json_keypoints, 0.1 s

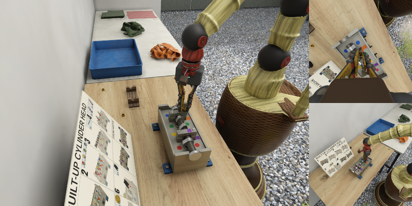R 488 144 162, 0 0 -100, -86 51 0, 12. Base. Camera 722 709 659, -15 -76 -63, -98 18 1
{"arm": {"points": [487.6, 143.2, 281.7, 501.9, 135.3, 161.8, 474.3, 151.8, 161.7]}, "base": [0.0, 0.0, 0.000]}

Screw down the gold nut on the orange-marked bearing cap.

{"arm": {"points": [488.1, 143.7, 282.1, 500.5, 126.2, 162.1, 475.0, 160.1, 162.0]}, "base": [-0.1, 0.0, 0.000]}
